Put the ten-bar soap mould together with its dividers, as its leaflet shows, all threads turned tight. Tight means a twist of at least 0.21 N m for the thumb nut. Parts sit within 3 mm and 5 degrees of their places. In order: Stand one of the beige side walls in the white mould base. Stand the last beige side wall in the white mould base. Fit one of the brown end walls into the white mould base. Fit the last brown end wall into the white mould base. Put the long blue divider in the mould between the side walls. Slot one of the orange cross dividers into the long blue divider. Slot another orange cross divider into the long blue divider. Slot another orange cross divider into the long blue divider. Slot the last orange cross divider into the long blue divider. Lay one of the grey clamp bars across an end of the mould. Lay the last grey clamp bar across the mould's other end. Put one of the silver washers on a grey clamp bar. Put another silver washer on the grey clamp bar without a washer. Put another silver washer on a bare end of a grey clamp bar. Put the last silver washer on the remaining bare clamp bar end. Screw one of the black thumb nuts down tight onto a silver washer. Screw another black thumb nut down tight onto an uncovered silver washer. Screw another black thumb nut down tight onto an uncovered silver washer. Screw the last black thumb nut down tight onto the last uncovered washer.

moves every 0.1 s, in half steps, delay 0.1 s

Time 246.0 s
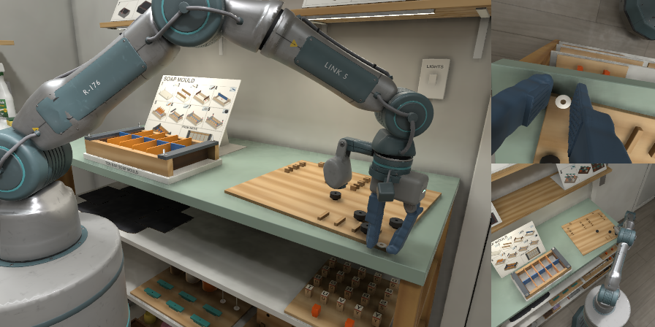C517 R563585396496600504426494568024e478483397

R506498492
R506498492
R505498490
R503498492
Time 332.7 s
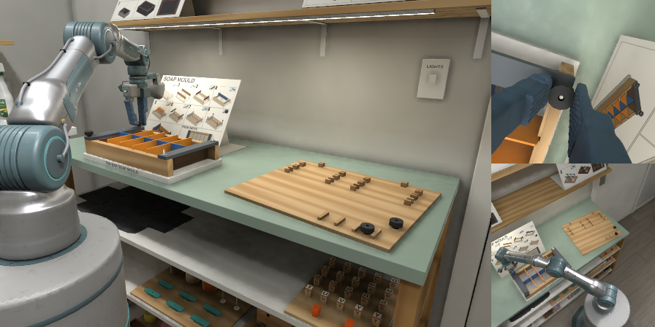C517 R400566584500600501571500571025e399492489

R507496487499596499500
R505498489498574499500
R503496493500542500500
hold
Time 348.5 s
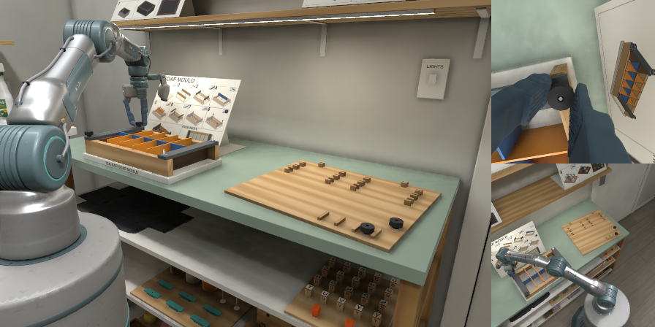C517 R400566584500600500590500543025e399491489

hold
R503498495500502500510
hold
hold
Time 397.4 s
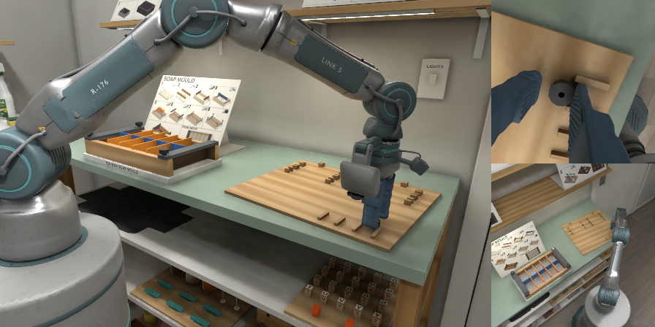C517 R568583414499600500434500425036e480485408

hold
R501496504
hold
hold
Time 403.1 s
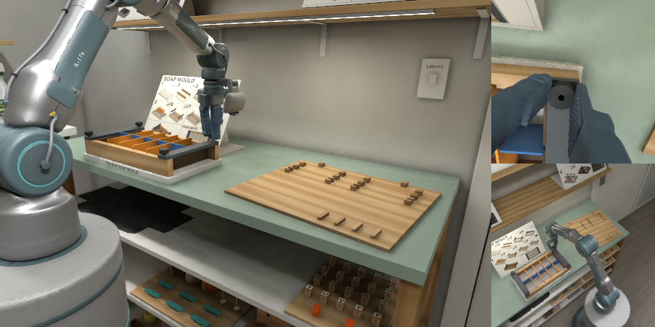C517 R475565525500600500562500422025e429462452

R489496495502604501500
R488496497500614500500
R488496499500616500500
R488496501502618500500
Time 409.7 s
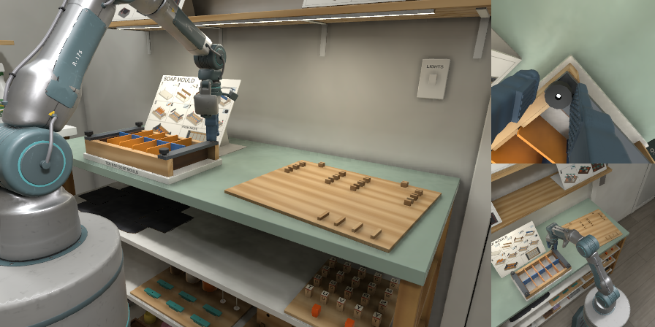C517 R474565524500600500513500401038e428461451

R502498502500460500500
hold
hold
hold
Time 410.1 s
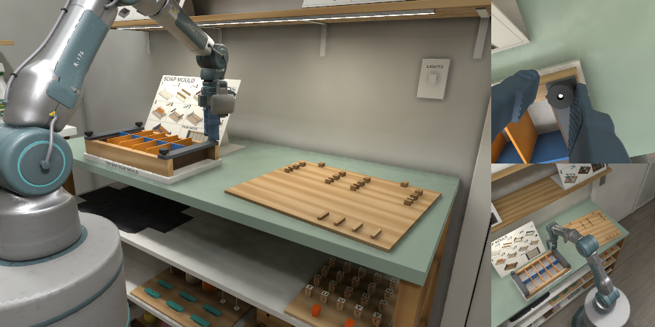C517 R475565525500600500537500407038e429461451

hold
hold
hold
R499496497500504500500
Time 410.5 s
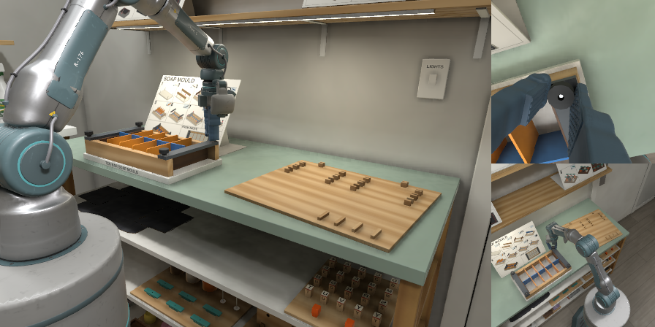C517 R475565525500600500537500407025e429461451

R496496499500524500500
R493496497501552498500
R490496499501582498500
R488496500500604500500
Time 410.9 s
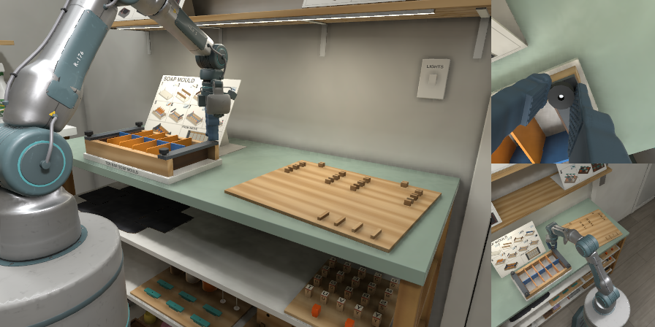C517 R474565525500600500520500402025e428461451

R486498501502614502500
R486498504502616502500
R489498506503616501500
R491498508500616500500
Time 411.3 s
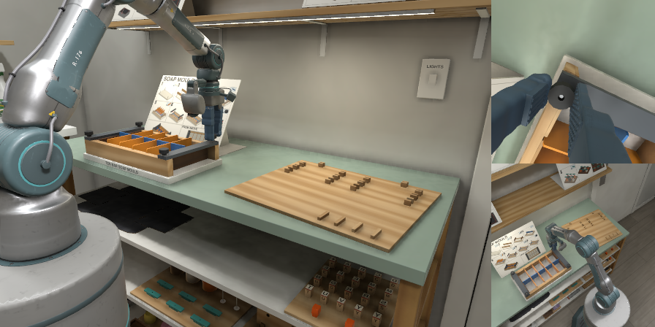C517 R472565525500600500447500415025e427461451

R493498510500616500500
R495498511502616501500
R497498512503616499500
R500498512502616498500
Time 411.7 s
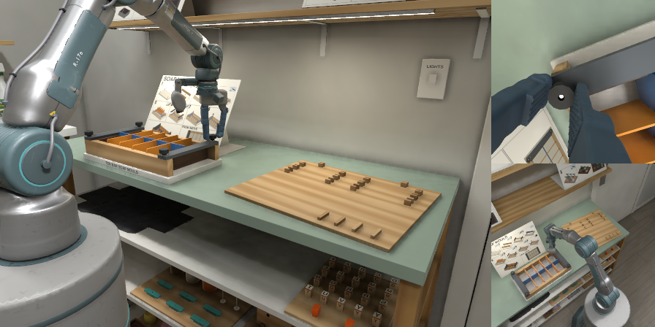C517 R470565527500600500402500481025e427461452

R502498510502616500500
R504498509502616500500
R508498507502616499500
R509498506502616499500
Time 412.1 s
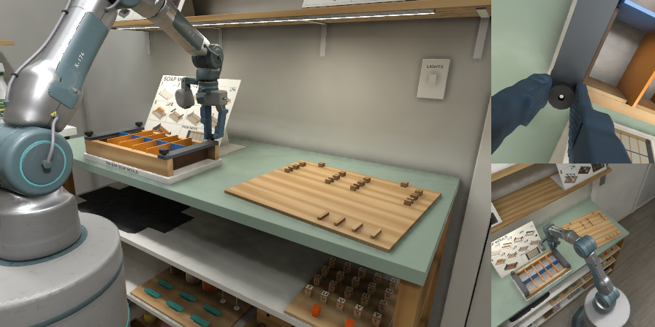C517 R471565530500600500426500567025e428463454

R510498504501616499500
R511498502501616498500
R511498499501616498500
R510498497502616498500
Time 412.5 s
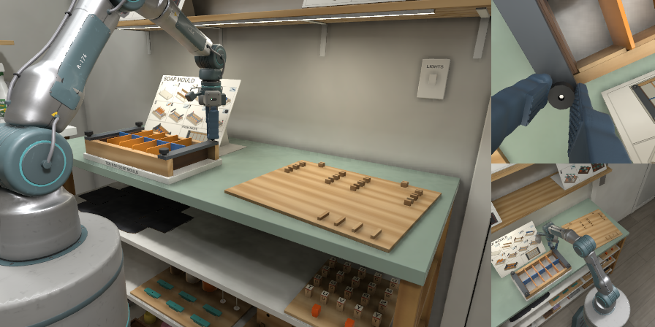C517 R473565531500600500489500599025e429464455

R511498493502616498500
R510498491499616498500
R508498489499616498500
R505498488499616498500
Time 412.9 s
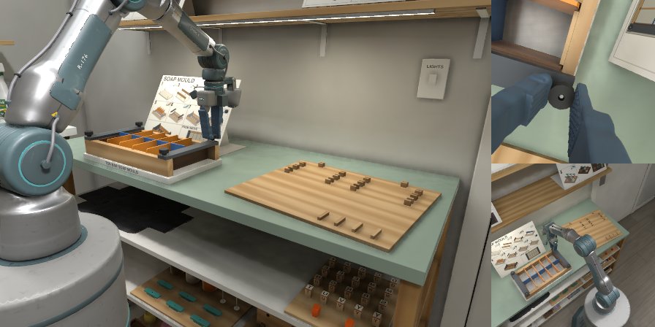C517 R476565530500600501565499576025e430464455

R503498487500616500500
R500498487500614500500
R499498487500596500500
R498498490500572500500
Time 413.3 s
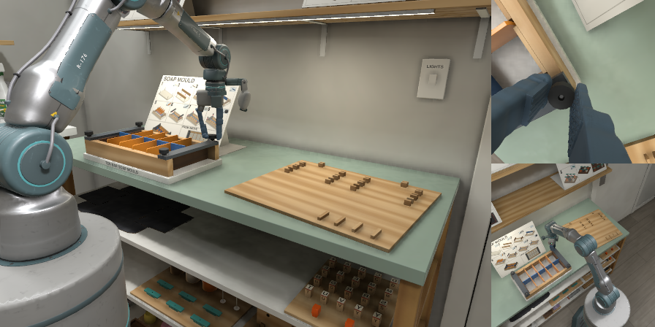C517 R477565528500600501600500504025e430463453

R497496494500540500500
R499496496500516500500
hold
hold
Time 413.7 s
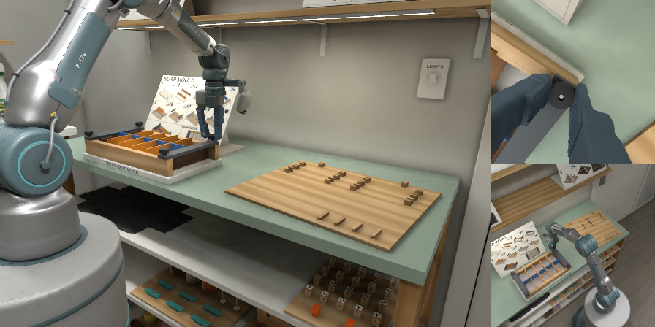C517 R477565527500600501595500470025e430463453

R499496498500500500513
hold
hold
R497498499
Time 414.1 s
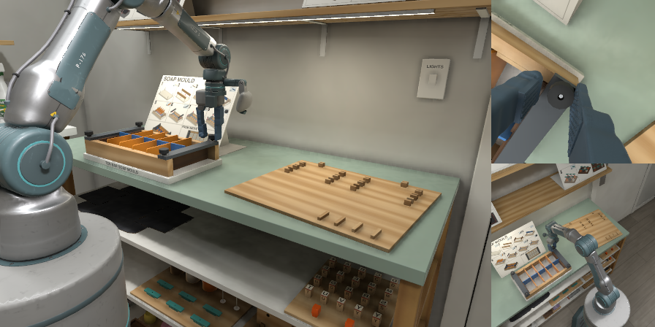C517 R477565527500600501595500470038e430463453

R498498501500496500500
R501498502500474500500
R504498505500448500500
R504498507500418498500
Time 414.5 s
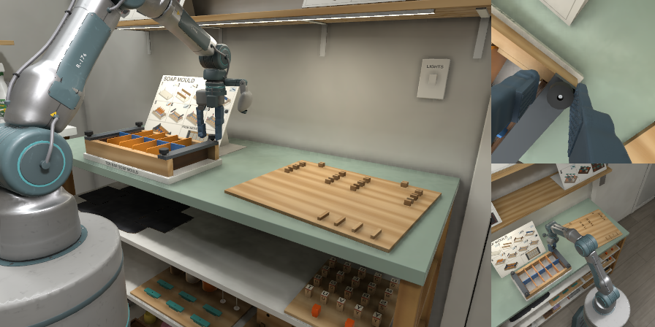C517 R477565528500600501599500487038e430463453

R499498510500396498500
R494498512500386500500
R491498512500384500500
R488498512500384500500
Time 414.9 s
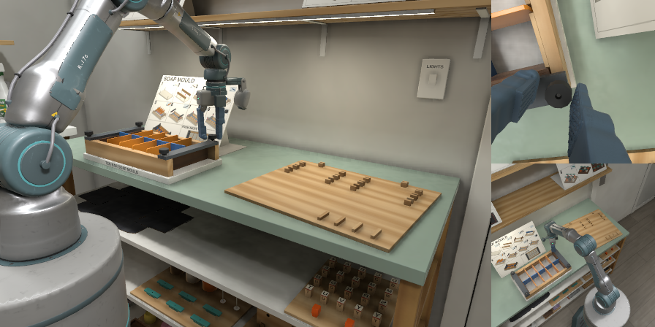C517 R477565530501600500580499560038e430464455

R486496509500384500500
R484496506500384500500
R483498503500384500500
R483498499500384500500
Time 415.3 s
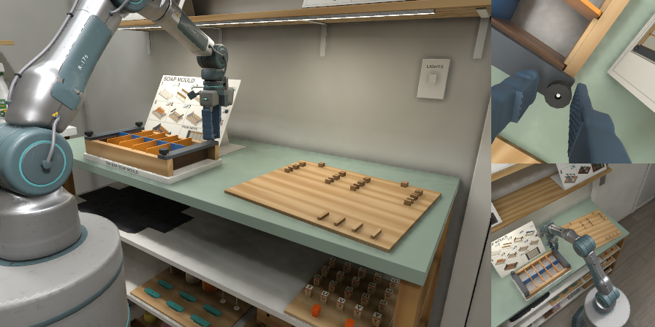C517 R474565532501600501511499599038e429464456

R483498496500384500500
R483496492500384500500
R484498491500384500500
R486498488500384500500
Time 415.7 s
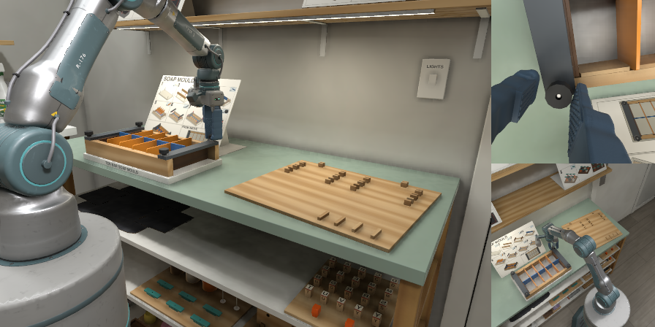C517 R471565531501600501442500582038e428463455

R491498486500384500500
R492496483500384500500
R496498482498384501500
R500496484498384500500
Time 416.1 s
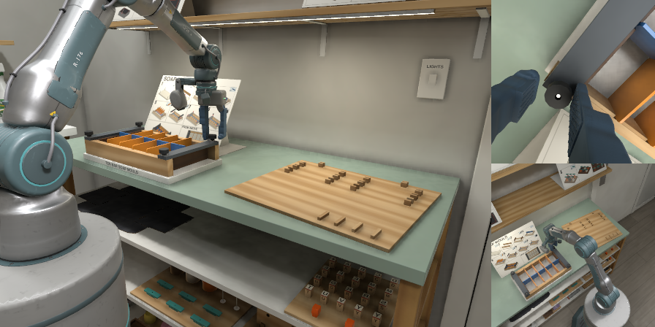C517 R470565528500600501400500503038e427461452

R501498484498384500500
R505496485500384500500
R506498485500384500500
R511496488500384500500
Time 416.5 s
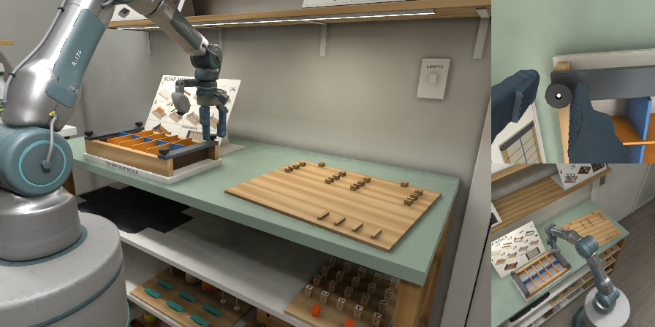C517 R471565525500600501430500429038e427460451

R513498490499384499500
R515498493499384498500
R513498495500388500500
R510498500500404500500
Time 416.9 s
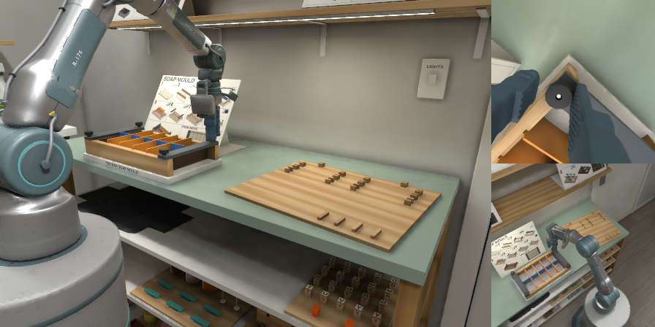C517 R474565524500600500504500400038e428461451

R506498504500428500462
R501498504500460498500
R500496500501484498500
R498496499
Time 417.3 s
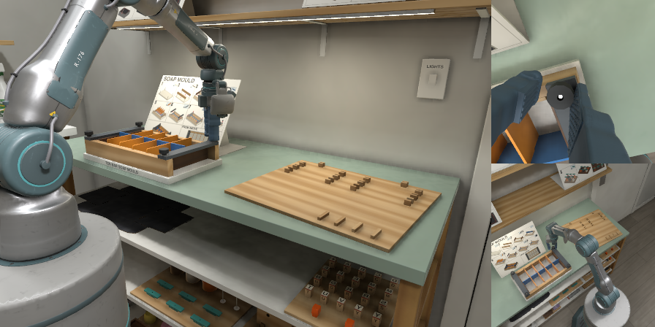C517 R475566525500600500538500407026e429461451

hold
hold
R499496497502506501500
R496496499502526501500
R493496497500552500500
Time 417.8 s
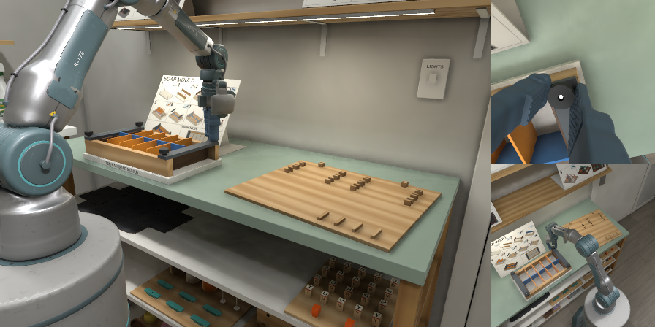C517 R475566525500600500536500407026e429461451

R490496499500582500500
R488496500502604500500
R486496501502614500500
R486496504502616500500
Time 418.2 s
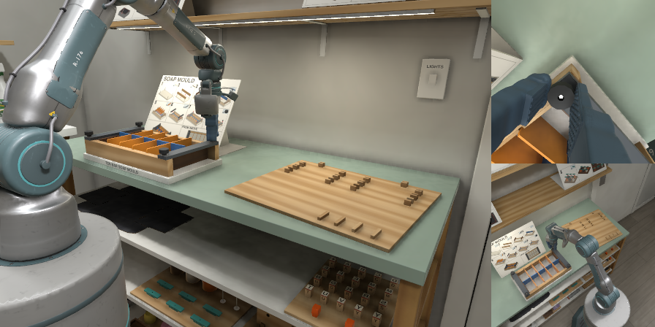C517 R473566525500600500475500403026e428461451

R488496507500616500500
R491496508501616502500
R493496510501616501500
R495496511502616501500
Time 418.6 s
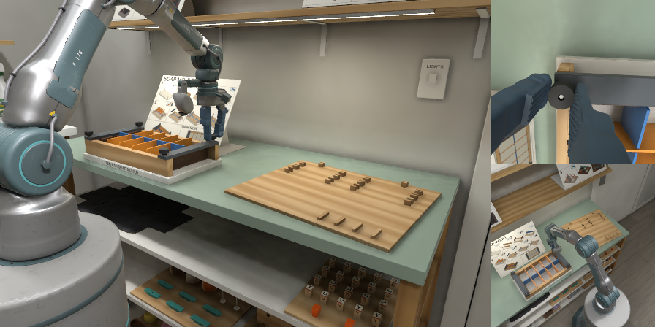C517 R471566526500600500417500444025e427461452

R498496510503616499500
R500496510502616498500
R502496510502616500500
R504496509502616500500
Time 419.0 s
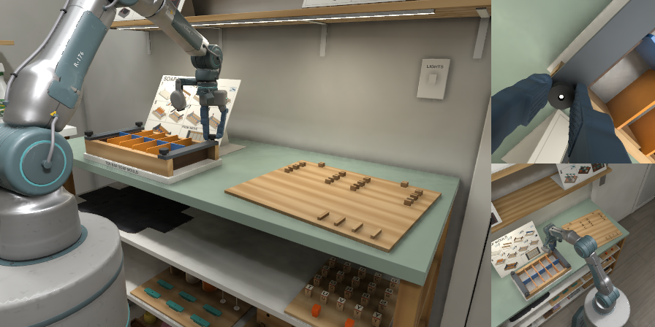C517 R470566529500600500402500522025e427462453

R506496508502616499500
R509496506502616499500
R510496504501616499500
R511496502501616498500
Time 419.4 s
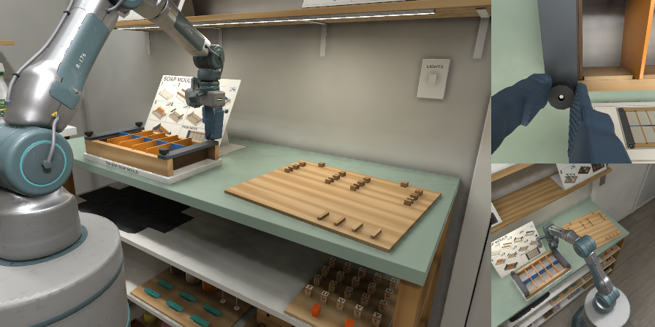C517 R472566531500600500450500587025e428463455

R511496499501616498500
R510496497500618498500
R509496493500618500500
R510496491500616500500
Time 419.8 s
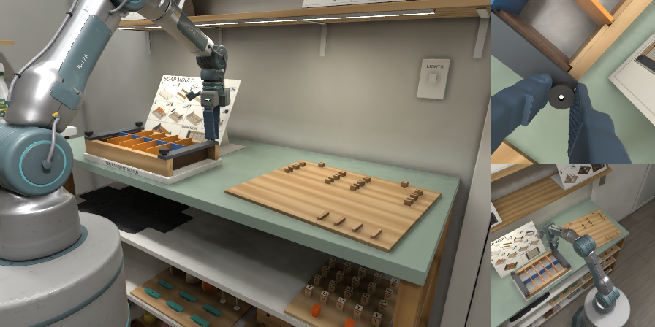C517 R475566531500600500530500596025e430464455

R508496489500616500500
R505496488499616498500
R502496487498616499500
R500496487500612500500
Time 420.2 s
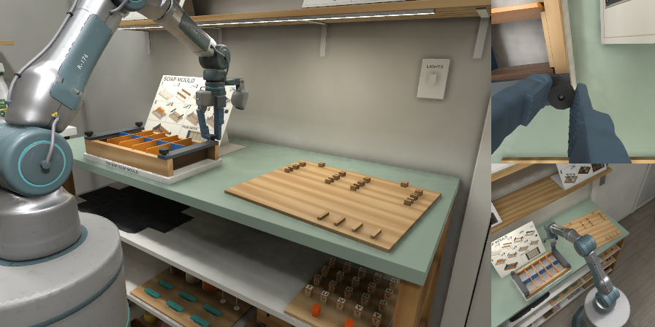C517 R477566529500600500594500534025e430463454

R498496489500596500500
R498496492500572500500
R497496494500540500500
hold
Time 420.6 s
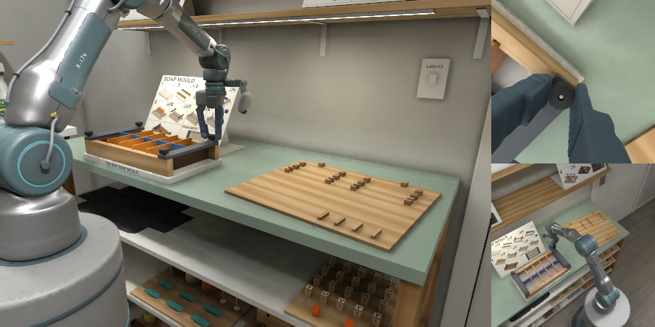C517 R477566527500600501596500473025e430463453

hold
hold
R499496498500500500513
hold
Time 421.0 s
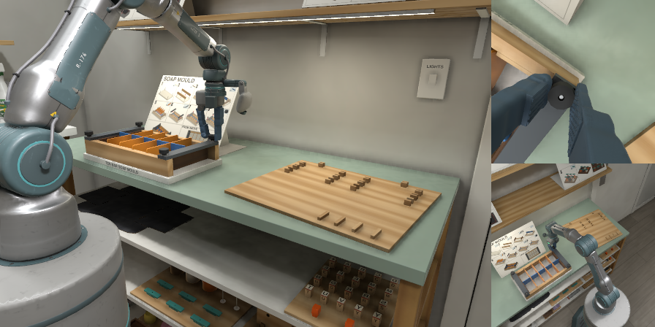C517 R477566527500600501596500471025e430463453

hold
hold
R500498500499488498500
R503498503499464498500
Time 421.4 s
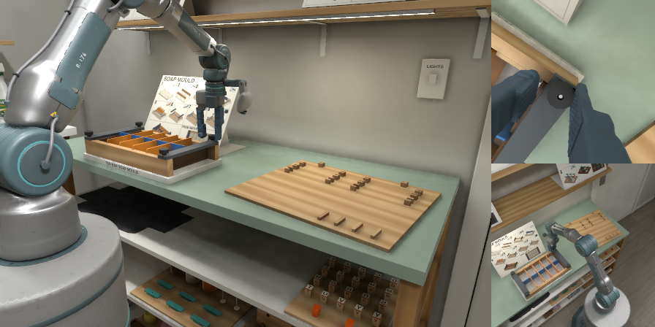C517 R477566527500600501596500471038e430463453

R504498507500432500500
R500498510500406500500
R497498512500390500500
R492498513500384500500
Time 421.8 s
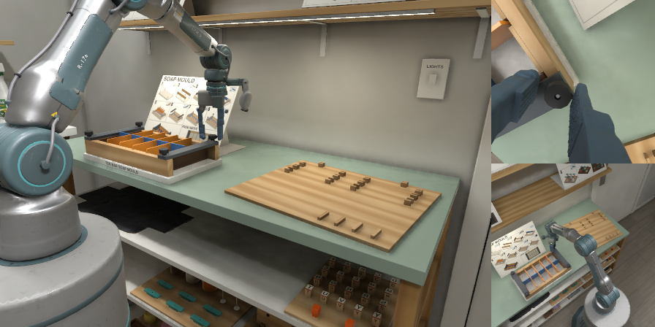C517 R477566529501600500597499522038e431464454

R490498511500384500500
R486498508500384500500
R483496506500384500500
R484496504500384500500
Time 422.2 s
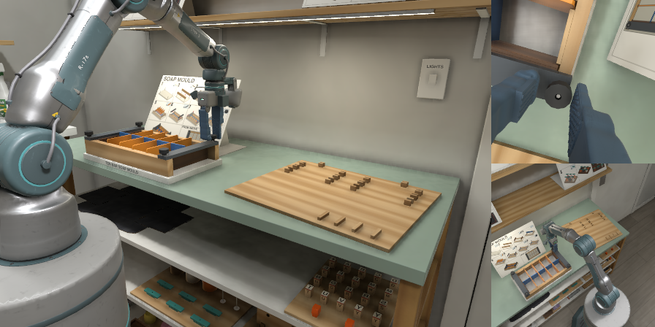C517 R476566531500600500550499587038e430464455

R483498501500384500500
R483498498500384500500
R484498494500384500500
R485496493500384500500
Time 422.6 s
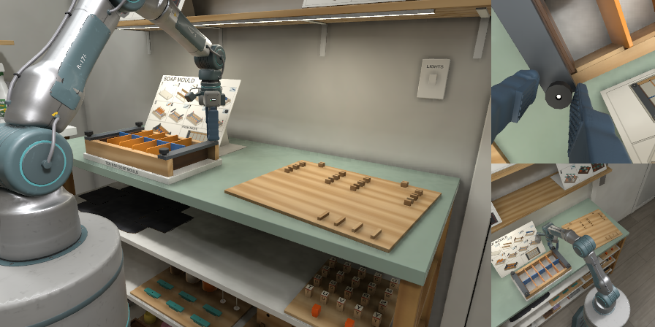C517 R472566532501600501460500592038e428463455

R485498489500384500500
R488498486500384500500
R491496484500384500500
R494496483498384501500
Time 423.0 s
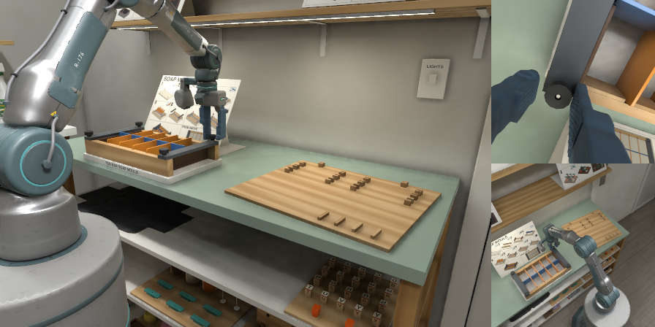C517 R470566529500600501406500533038e427462453

R498498484498384501500
R500498484500384500500
R503498484500384500500
R506496485500384500500
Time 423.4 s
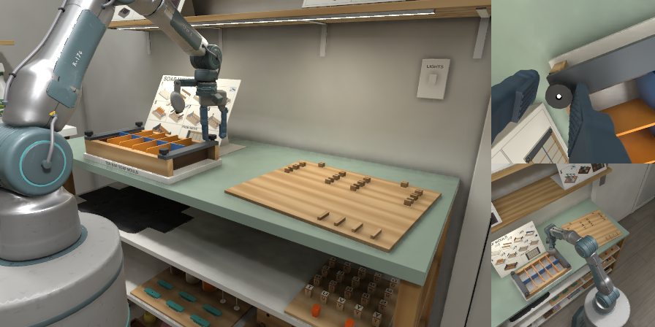C517 R470566526500600501411500454038e427460451

R509498487498384499500
R512498489498384499500
R512498490500384500500
R513496495500384500500
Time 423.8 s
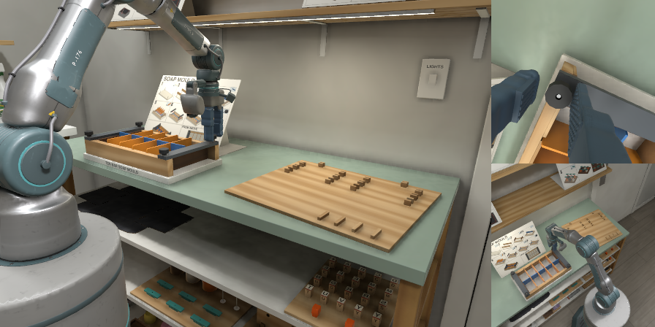C517 R473566524500600500474500403038e428460451

R512496499500394500500
R508498504500414498500
R504498502500444498462
R499498502500474500500
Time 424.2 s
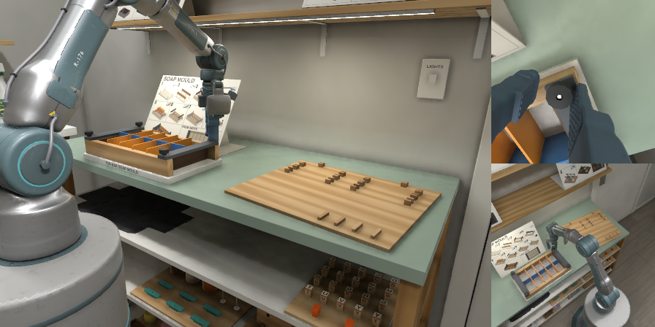C517 R475566525500600500531500405038e429461451

hold
hold
hold
hold
R498498499503514499500
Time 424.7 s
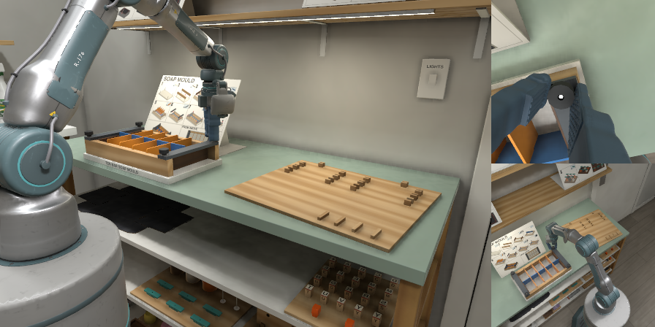C517 R475566525500600500537500407026e429462452

R494498498503538499500
R492496499501568498500
R488496499500594500500
R486496500500610500500
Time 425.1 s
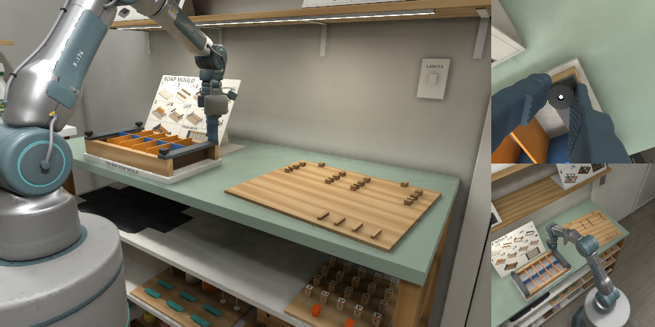C517 R474566525500600500513500401025e428461451

R486496503502616502500
R487496505502616501500
R490496507503616501500
R492496509500616500500
